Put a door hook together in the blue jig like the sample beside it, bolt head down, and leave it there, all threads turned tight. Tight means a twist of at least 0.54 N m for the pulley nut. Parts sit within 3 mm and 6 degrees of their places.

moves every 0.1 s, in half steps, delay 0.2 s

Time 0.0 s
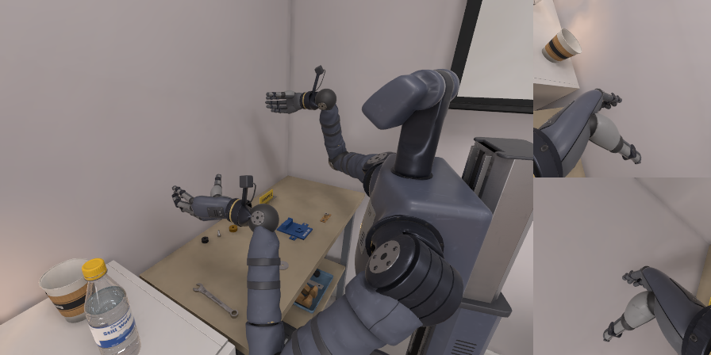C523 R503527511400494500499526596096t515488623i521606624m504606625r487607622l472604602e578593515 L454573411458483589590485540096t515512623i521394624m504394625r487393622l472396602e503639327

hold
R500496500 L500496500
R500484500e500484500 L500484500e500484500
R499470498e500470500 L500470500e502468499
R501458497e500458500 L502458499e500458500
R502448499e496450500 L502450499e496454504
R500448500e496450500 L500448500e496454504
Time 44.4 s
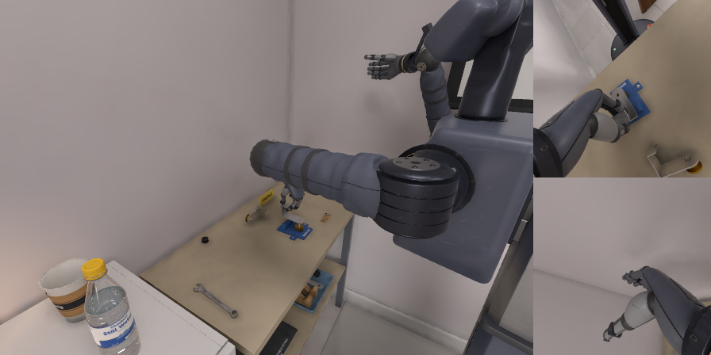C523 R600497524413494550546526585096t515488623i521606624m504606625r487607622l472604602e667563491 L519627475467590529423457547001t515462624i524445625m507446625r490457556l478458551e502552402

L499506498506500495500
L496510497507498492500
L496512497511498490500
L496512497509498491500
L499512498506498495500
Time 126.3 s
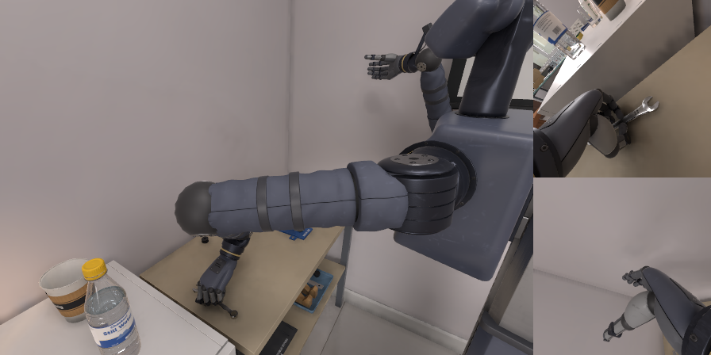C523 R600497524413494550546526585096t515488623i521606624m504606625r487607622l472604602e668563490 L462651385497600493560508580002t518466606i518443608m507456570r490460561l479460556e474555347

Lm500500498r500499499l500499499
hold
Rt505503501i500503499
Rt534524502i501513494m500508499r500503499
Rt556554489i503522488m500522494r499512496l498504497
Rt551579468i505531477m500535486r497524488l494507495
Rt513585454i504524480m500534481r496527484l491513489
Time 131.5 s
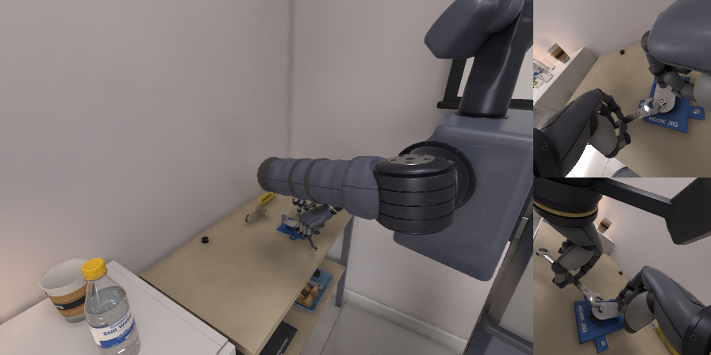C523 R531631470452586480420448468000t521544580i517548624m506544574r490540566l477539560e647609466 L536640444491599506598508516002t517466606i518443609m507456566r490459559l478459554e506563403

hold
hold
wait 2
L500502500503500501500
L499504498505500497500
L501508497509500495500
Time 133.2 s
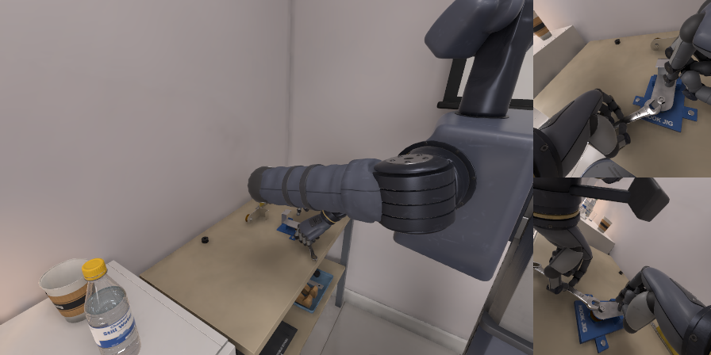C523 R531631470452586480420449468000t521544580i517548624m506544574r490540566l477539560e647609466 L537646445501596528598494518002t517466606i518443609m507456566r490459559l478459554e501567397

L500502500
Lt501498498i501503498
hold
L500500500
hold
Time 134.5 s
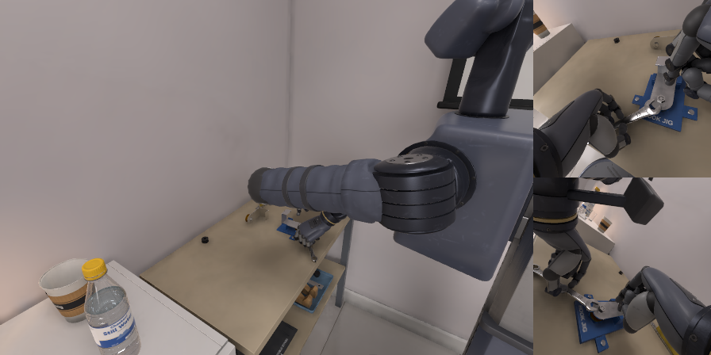C523 R531631470452586480420448468000t521544580i517548624m506544574r490540566l477539560e647609466 L537647445501596528598493518003t517467606i519442609m507456567r490459559l478459554e501568396

Lt500502500m500500505r500501504l501502503
Lm500500506r500501505l500501504
Lr500501503l500501503
L499500498m500500502r500500502
L499502494498500501500m500500501r500500502
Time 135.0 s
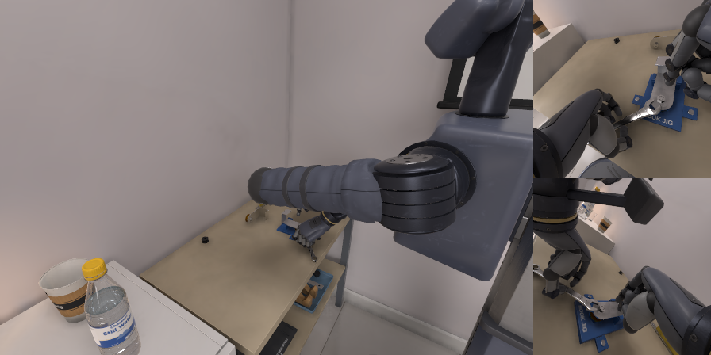C523 R531631470452586480420448468000t521544580i517548624m506544574r490540566l477539560e647609466 L537647445501596528598493518011t518471606i518435608m507457571r491460563l479461557e501568396

L501504488496500504500l500500501
L503506480493500508500
L505508470492500511500
L508510462488502513500
L507510461488502513500
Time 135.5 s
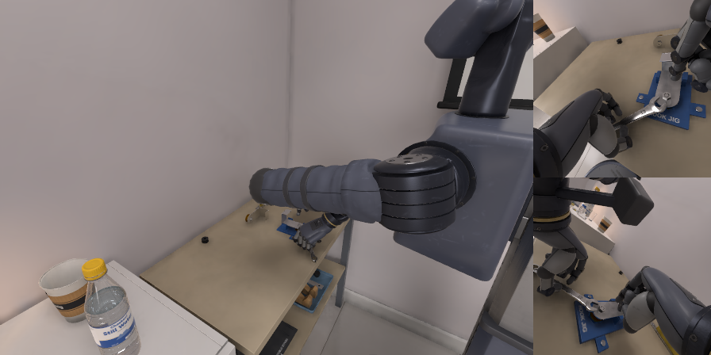C523 R531631470452586480420449468000t521544580i517548624m506544574r490540566l477539560e647609466 L536648442497597525598498518011t518471606i518435608m507457574r491460566l478461559e502568397

L505508466489500510500
L503506476491500509500
L503506483495500507500
L502504490
L500502496498500501500
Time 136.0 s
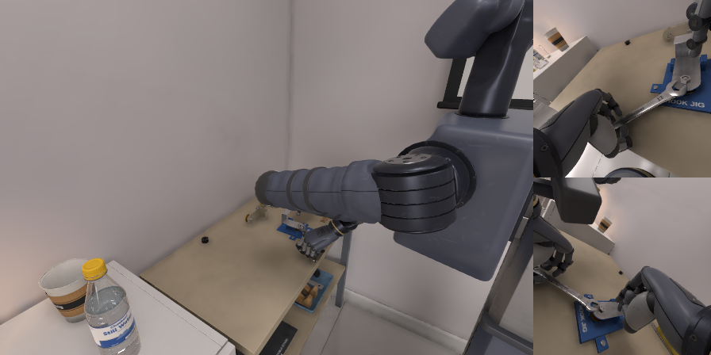C523 R531631470452586480420449468000t521544580i517548624m506544574r490540566l477539560e647609466 L538650433488598516598510517011t518471606i518435608m507457574r491460566l478461560e505571399

L499500498
hold
hold
L502500499499498498500t500495500i501505500
L504500498496498497500
Li500505500
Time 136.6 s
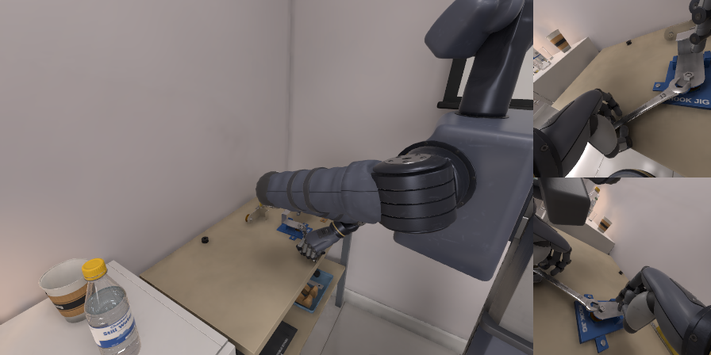C523 R531631470452586480420448468000t521544580i517548624m506544574r490540566l477539560e647609466 L538650432487598515598511517010t518471606i518435608m507457574r491460566l478461560e505572399

Lt500498500i500505500
Li500505500
Lt500502500i500501500
Lt500499498i500502498m500500499r500500498l501500499
Lt500498498m500500497r500500497l501500497
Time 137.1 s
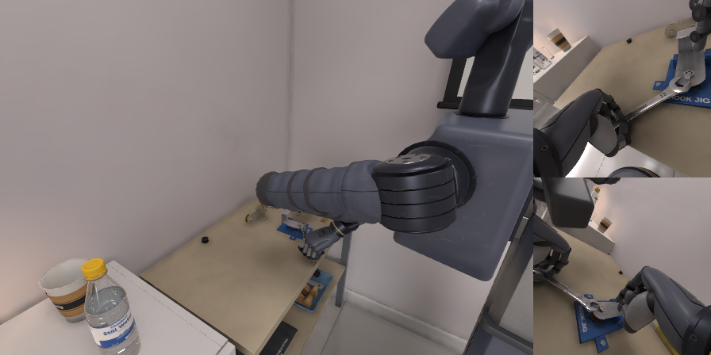C523 R531631470452586480420448468000t521544580i517548624m506544574r490540566l477539560e647609466 L538650431488598513598510518003t518467607i518442608m507457574r491460566l478461560e505572399

Lt501495498i501504498
R501502497 L500498500t500497499m500500497r500500497l501500497
R503506496 L500496500497500499500t500497499m500500497r499500497
R502508495 L500494500494500496500m500500497l500500498
R503510492 L498490501488498495500m500500497r500500497l500500498
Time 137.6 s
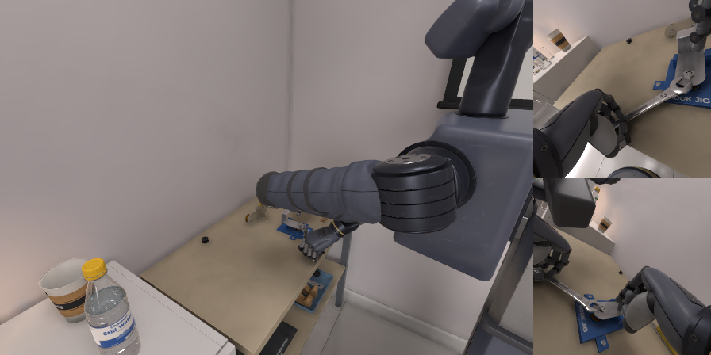C523 R531631470452586480420448468000t521544580i517548624m506544574r490540566l477539560e647609466 L538650431488598513598510518002t518466606i519443607m507457570r491460563l479461556e505572399

R504514489 L498486501484498495500m500500497l500499498
R504514489501500502500 L498484501483500493500
R503510492 L500484500483500493500m500499498r500499499l500499499
R502506495 L500486500486500494500
R501504497 L500492500491500496500
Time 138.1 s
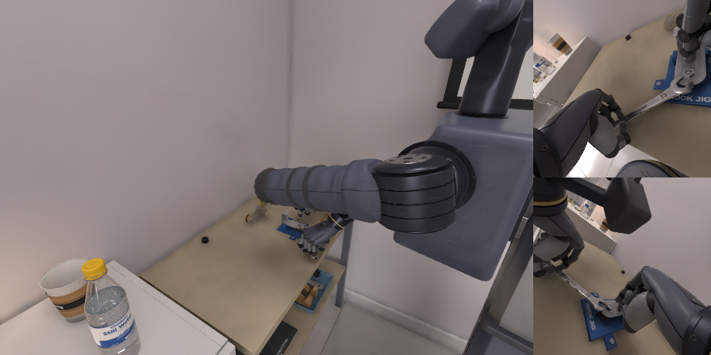C523 R532635467452585481421448468000t521544580i517548624m506544574r490540566l477539560e648610464 L538647431493600500598507517002t518466606i519443608m507456565r491460559l479460553e504569399

R501502497 Lr499499499l500499499
hold
hold
hold
R500504500 L500498500497496499500
R500508500 L500496500494492496500e503492505
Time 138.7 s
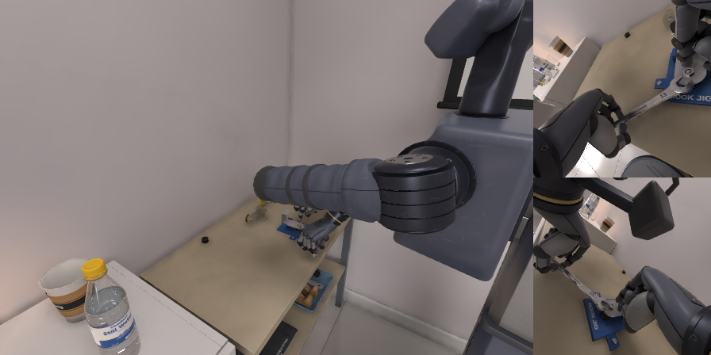C523 R532635467452585481421448468000t521544580i517548624m506544574r490540566l477539560e649611463 L538646431496600495598505517002t518466606i519442608m507455564r490459558l478458552e504568399

R500510500 L501496502e503482510
R500512500 Le505484511
R500512500 L499498503
R499512498 L498498505
R499510498 L498500505500498500500
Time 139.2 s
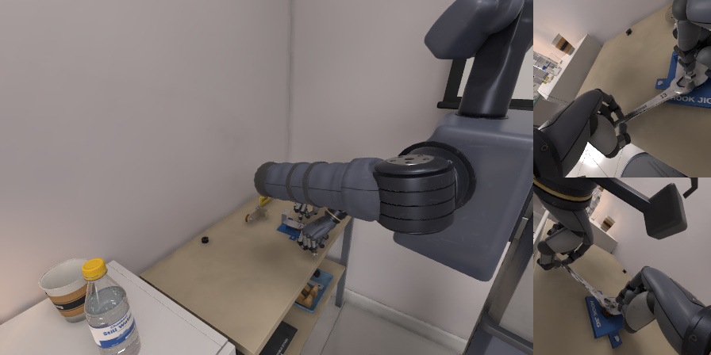C523 R532637467452585481421448468000t521544580i517548624m506544574r490540566l477539560e649612463 L538645431498600492598504520002t518466606i519442608m507455564r490459558l478458552e505565401

R500508500 L498500505
R503506501i499503501 L495500503500502500500
R502508499 L487500502500508500500
L478500500500516500500
L471500501500522500500
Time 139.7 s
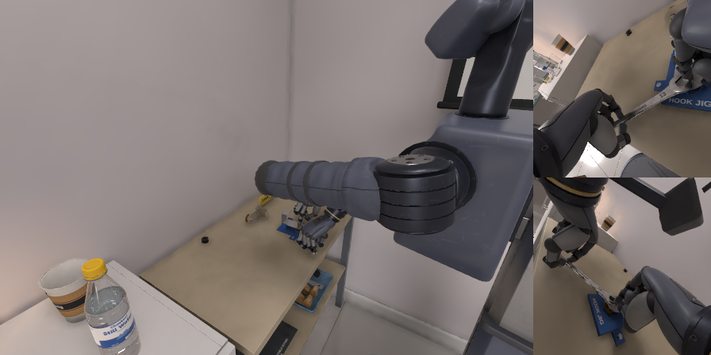C523 R532639467451585481421448468000t521544580i517549625m506544574r490540566l477539560e648612462 L538645432497600492598504520002t517466606i519442608m507455564r490459558l478458552e505565401

L471500504500524500500
L472498507500522500500e481492485
Ri500500501 L478498509500518500500e484496486
L485500510500514500500
Ri501497499 L490500512500508500500t502497499r500499499
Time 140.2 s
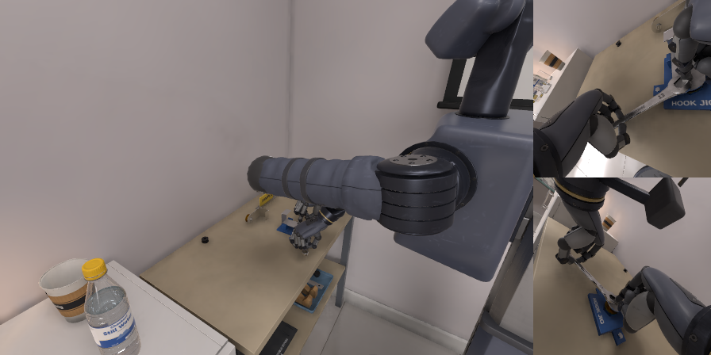C523 R532639467451585481421448468000t521544580i517550625m506544574r490540566l477539560e648612462 L531645432496600492600504502002t517466606i519442608m507455564r490459558l478458552e500561398

Ri501495498 L495500512
L497500508500502500500
Ri500499499
Ri500497499
L501498502
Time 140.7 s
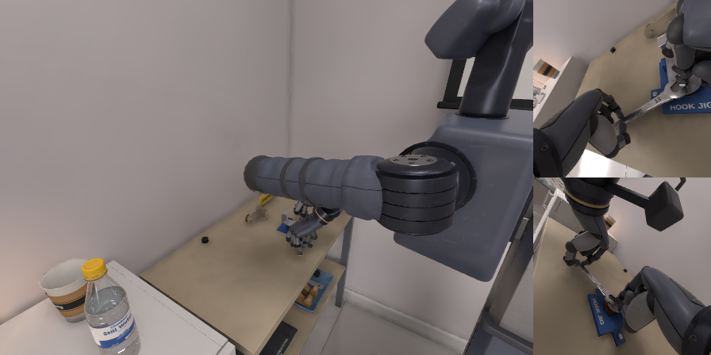C523 R532639466451585481421448468000t521544580i518547624m506544574r490540566l477539560e648612462 L529645434495600492600504495002t517466606i519442608m507455564r490458557l478458552e498560397

Ri500499500
hold
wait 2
Ri500499500 L500500500
L499500498
L500500496
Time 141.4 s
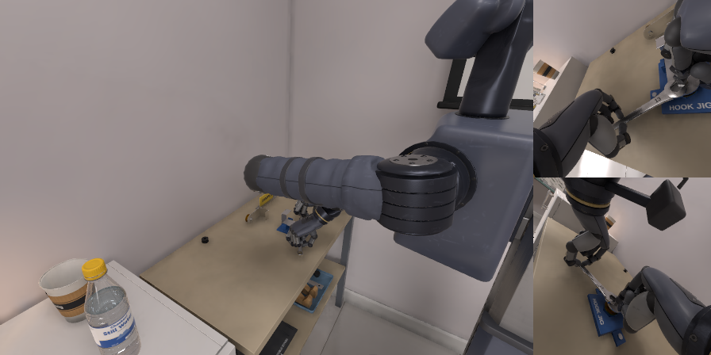C523 R532639466451585481421448468000t521544580i517547624m506544574r490540566l477539560e648612462 L529645434495600492600504495002t518466606i519442608m507455564r490458557l478458552e499560397

R501506502 L502500495500498500500i500505498
R500504500 L504502496502494499500
R500498500 L508506494504492500500
R500490500 L515508495506488499500
R500482500 L519508497506486499500
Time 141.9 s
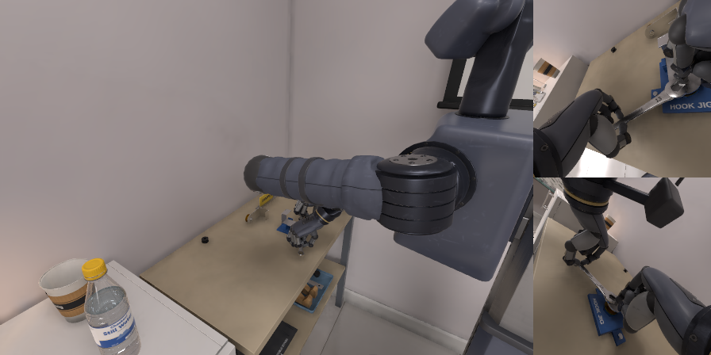C523 R532639467451585481421448468000t521544580i517548625m506544574r490540566l477539560e648612462 L529645434496600493600504496002t518466606i518443608m507455564r490458557l478458552e498561397

R500482500i500501500 L521508498508482498500
R501488502 L522508500510480497500
R500492500 L521508501508482498500
Ri500499500 L519508502506486499500
L514506502506488499500
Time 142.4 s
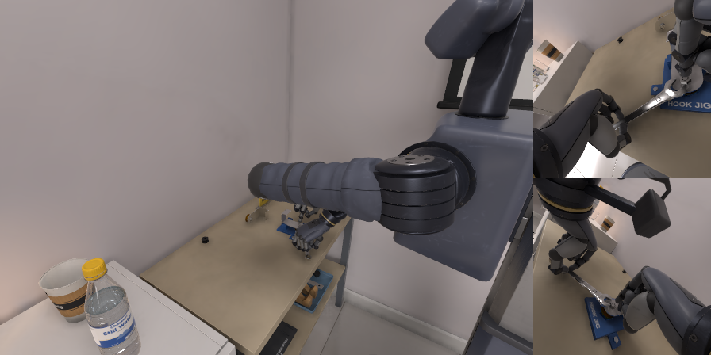C523 R532636467452585481421448468000t521544580i517547624m506544574r490540566l477539560e649611463 L534647433498600500599502511002t518466606i518444608m507455564r490458557l478458552e501565398

R500500500i500500501 L509504500504492498500
L504502500502496499500
L504502500502498499500
L502502499
hold
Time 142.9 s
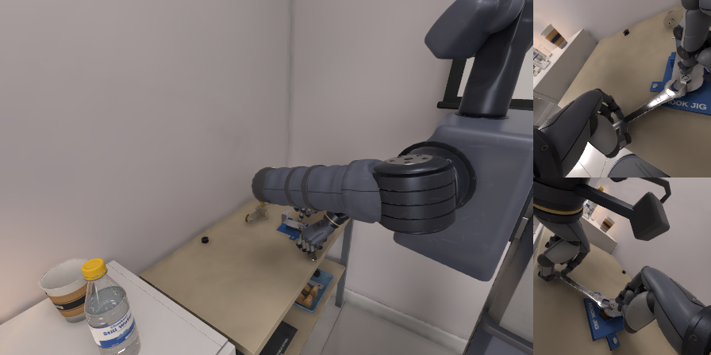C523 R532635467452585481421448468000t521544580i517547624m506544574r490540566l477539560e649611463 L538649434498600504598501521002t518466606i518444608m507455564r490458557l478458552e503569398

hold
Lt500498500i500502499
Lt500500501i500501500
Lt500502500i500498500
Lt500503500i500497500
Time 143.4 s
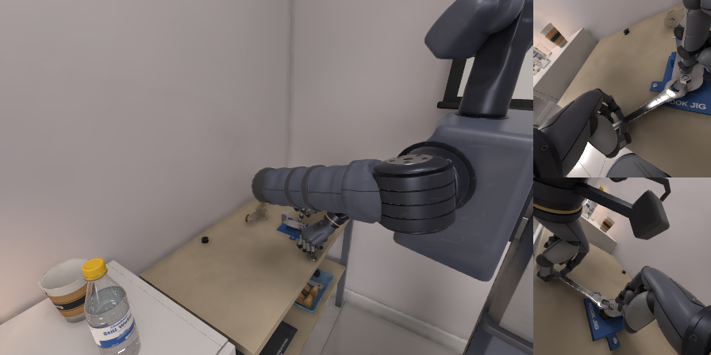C523 R532635467452585481421448468000t521544580i518547624m506544574r490540566l477539560e649611463 L538649434499600505598500521002t518466606i518443608m507455564r490458557l478458552e503569398

Lt500504500i499496500
Lt500505501i499493500m500501502r500500502l500500502
Lt499502500m500501505l500502503
Lm500500506r500502506l500501502
Lm499500506r500501504l501502503
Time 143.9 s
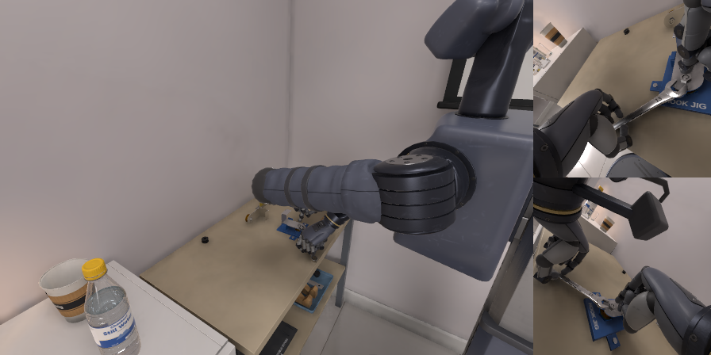C523 R532636467452585481421448468000t521544580i518547624m506544574r490540566l477539560e649611463 L538649433499600505598500521008t518470606i518439608m507456564r490458557l478458552e503569398

Lm499500505r500499504l501501503
Lr500500502l501501503
L500500500501500502500r500500502
L500500500500500504500l500500502
L501500497501500506500i500501499r500501501
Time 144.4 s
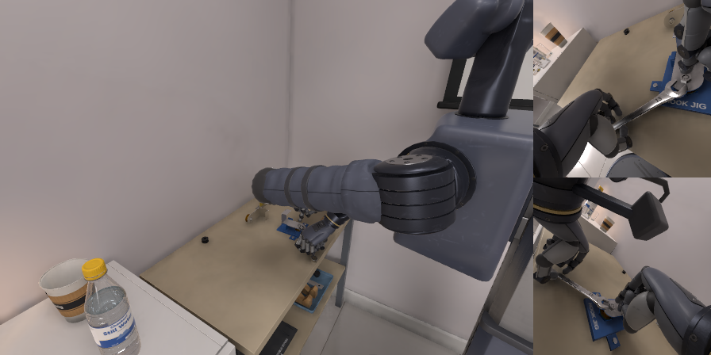C523 R532635467452585481421448468000t521544580i518547624m506544574r490540566l477539560e649611463 L538649433499600505598500521011t517471606i517434608m506457573r490459564l479461557e503569398

L503502496504500512500r500501501
L502502495505502518500
L502502495506502521500e524518512
L504504494507502523500e525532505
L502504495506502521500e521532501
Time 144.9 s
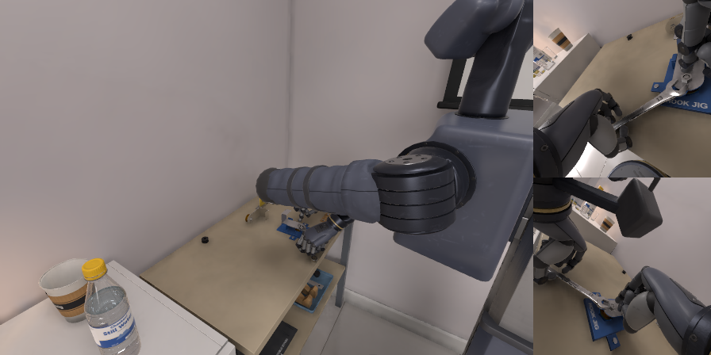C523 R532635467452585481421448468000t521544580i518547624m506544574r490540566l477539560e649611463 L538649433491599506597507521011t517471606i517435608m506457574r490460566l478461559e506570401

L502502495504502516500
L500502496501502511500
L501500497501500506500
hold
L500502500e503494505
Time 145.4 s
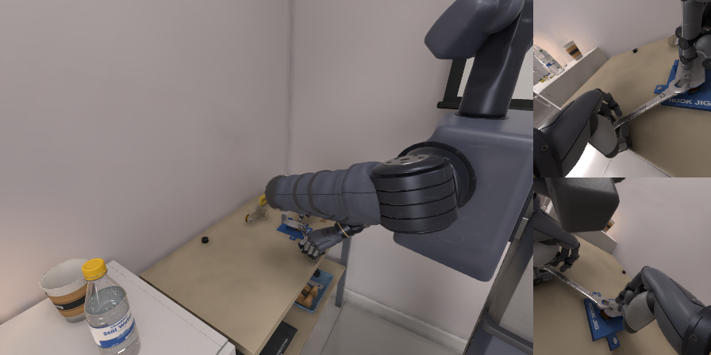C523 R532635467452585481421448468000t521544580i518547624m506544574r490540566l477539560e649611463 L538650432473596511595524520011t517471606i517435608m506457574r490460566l478461559e511576402

hold
hold
hold
hold
L499502498501502497500e493508490
L499502498501502493500e486510485
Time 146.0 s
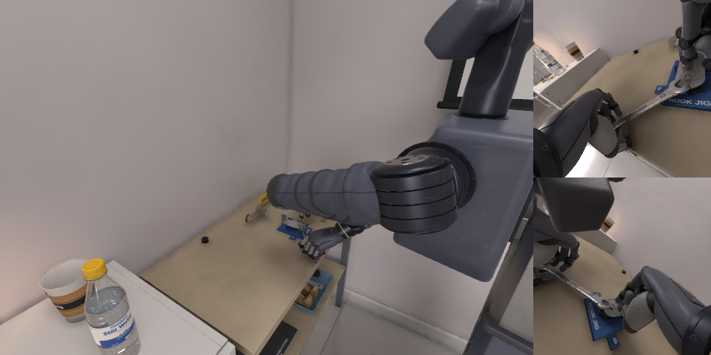C523 R532635467452585481421448468000t521544580i518547624m506544574r490540566l477539560e649611463 L538650432472595512595525520010t517471606i517435608m506457574r490460566l478461559e512575403

L500502500502502490500
L500500500502502486500
L500500500503502483500
L500500500503502487500
L500500500501502493500
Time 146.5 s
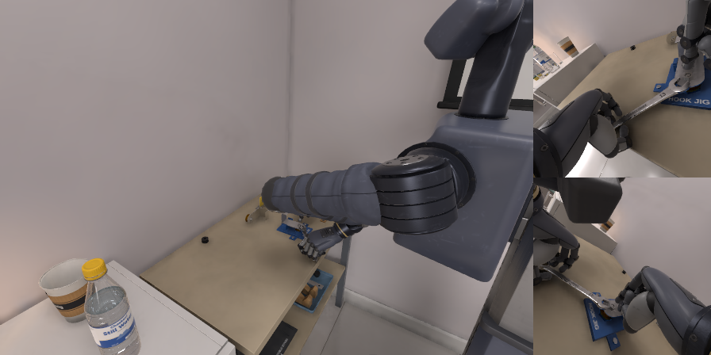C523 R532636467452585481421448468000t521544580i518547624m506544574r490540566l477539560e649611463 L538650432480597513597517519010t517471606i517435608m506457574r490460566l478461559e508575400

L500500500
L500500500499500498500
hold
hold
Lt500495500i501505500
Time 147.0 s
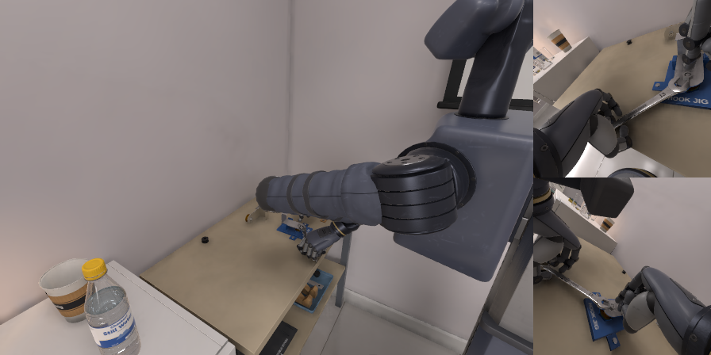C523 R532635467452585481421448468000t521544580i518547624m506544574r490540566l477539560e649611463 L538650432487598514598511518010t517471606i517435608m506457574r490460566l478461559e505574398

hold
Li500505500
Li500505500
Lt500499500i500505500
Lt500502500i500501500
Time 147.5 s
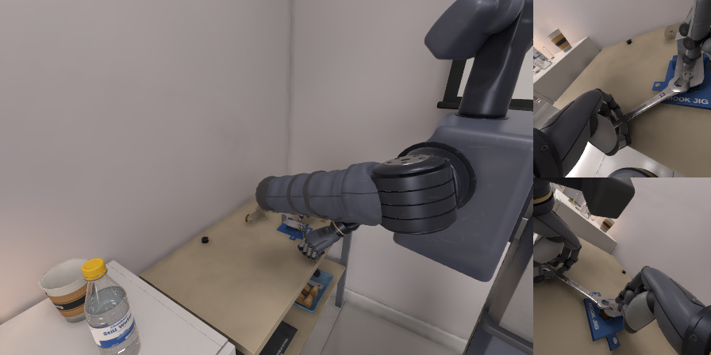C523 R532635467452585481421448468000t521544580i518547624m506544574r490540566l477539560e649611463 L538650432487598514598510518003t517466606i518440608m506457574r490460566l478461559e505574398

Lt500499498i500502498m500500499r500500499l500500499
Lt501498498i501502498m500500497r500500497l501500497
Lt501496498i501504498
Lt500497499m500500497r500500497l501499497
Lm500500497r500500497
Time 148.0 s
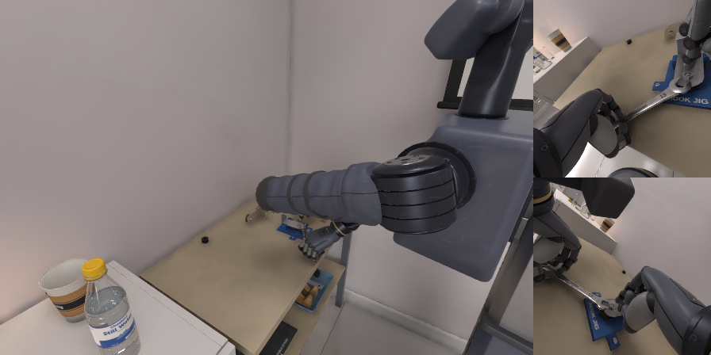C523 R532636467452585481421448468000t521544580i518547624m506544574r490540566l477539560e649611463 L538650432487598514598510518002t518466606i519442607m506457572r490460564l479461557e505574398

Lt500497499m500500497l500500498
Lm500500497r500500497l500500498
Lm500500497r500499498
hold
Lm500499498r500499499l500499499
hold
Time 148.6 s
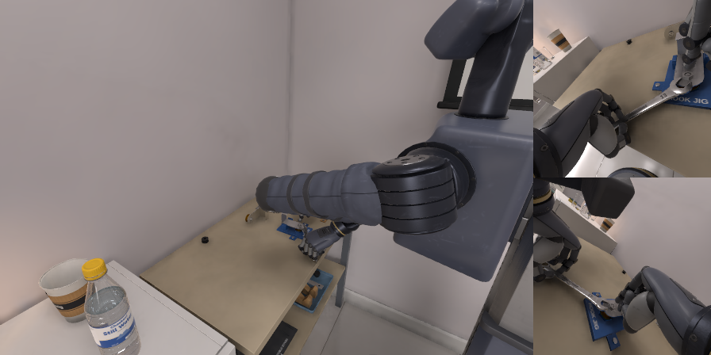C523 R532635467452585481421448468000t521544580i518547624m506544574r490540566l477539560e649611463 L538650432487598514598510518002t518466606i519442607m506456566r490460559l479460553e505574398

L500496500495500498500
L499492498491498496500r500499499
L497488499487498493500
L497484499482498491500
L498482501482498491500
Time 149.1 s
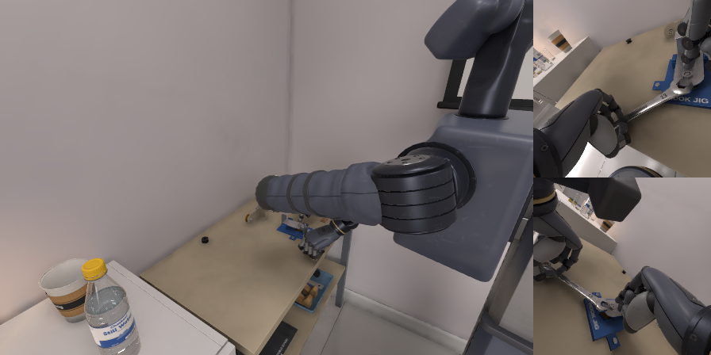C523 R532635467452585481421448468000t521544580i518547624m506544574r490540566l477539560e649611463 L538650431489599510598509518002t518466606i519442607m506455565r490459558l478459553e505574398

L500484500485498492500
L500490500487500493500e497484504
L500494500491500496500e499480507
L500496500
hold
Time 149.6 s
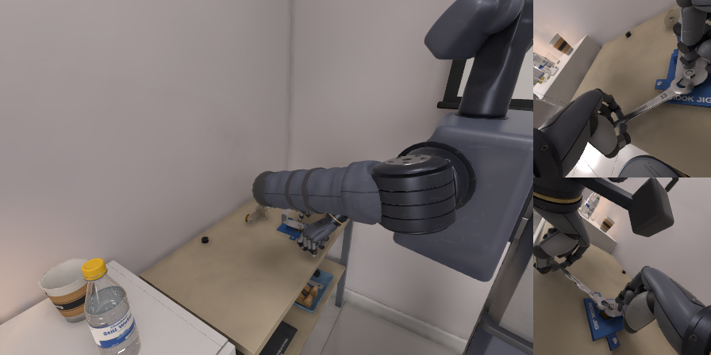C523 R532635467452585481421448468000t521544580i518547624m506544574r490540566l477539560e649611463 L538646431496600496598504518002t518466606i519442607m506455565r490458558l478459552e503570398

hold
L500498500499498498500
L500498500499496498500
L501496502497496499500e504490507
L501496502496496497500e505484511
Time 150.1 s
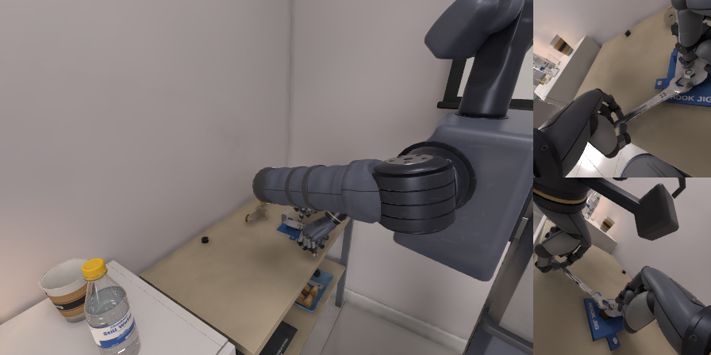C523 R532636467452585481421448468000t521544580i518547624m506544574r490540566l477539560e649611463 L538645431498600493598504519002t518466606i519442608m506455565r490458558l478459552e503569399

L501496502496496497500e502482508
Le501486506
L500498500499498498500
L500498500
hold
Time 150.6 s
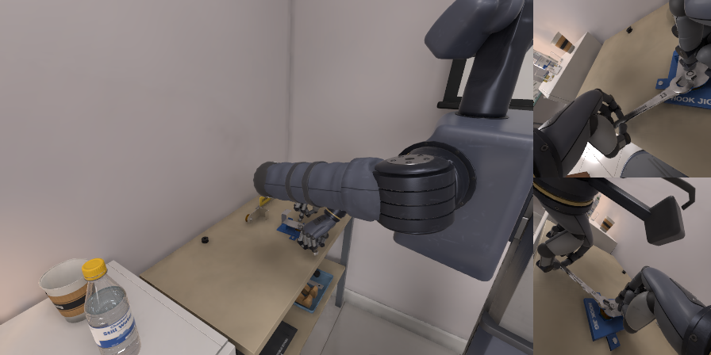C523 R532636467452585481421448468000t521544580i518547624m506544574r490540566l477539560e649611463 L539645431500600491598502522002t518466606i519442608m506455565r490458558l478459552e504565400

hold
R500504500 L500502500
R500508500 L500504500503502501500
R499510498 L498504501
R500510500 L497500504500502500500
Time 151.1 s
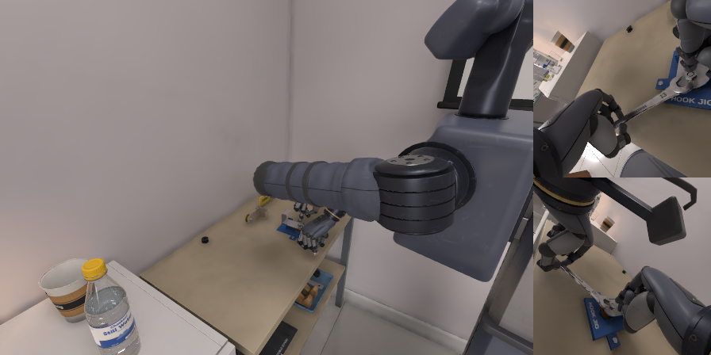C523 R532636467452585481421448468000t521544580i518547624m506544574r490540566l477539560e649611463 L539645431500600491597502522002t518466606i519442608m506455565r490458558l478459552e504565400

R502512499 L498500505500502500500
R500512500 L498500505
R500510500 L495500503500502500500
R500506500 L493498499500504500500
R500506500 L493498499
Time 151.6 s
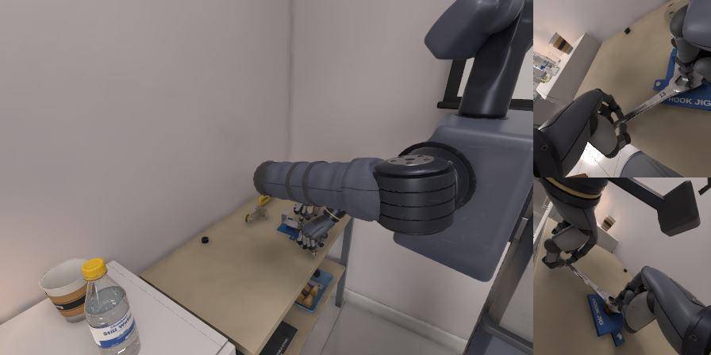C523 R532639467452585481421448468000t521544580i518547624m506544574r490540566l477539560e648612462 L538645432500600492598502521002t518466606i519442608m506455565r490458558l478459552e504565401

R500508500 L496500500500502500500
hold
Ri499501500 L498500501
hold
R500506500501500497500i499502501
hold
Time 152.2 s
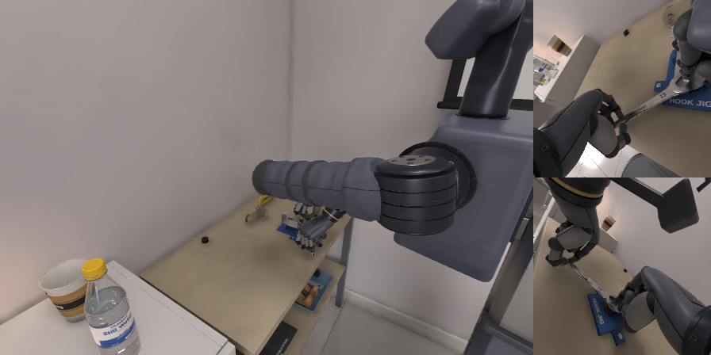C523 R532639467451585481421448468000t521544580i517547624m506544574r490540566l477539560e648612462 L537645432499600492598502518002t518466606i519442608m506455565r490458558l478459552e503564400

hold
hold
Ri500499500 L496500502498502501500
L492500502498506501500
L485500501498512501500
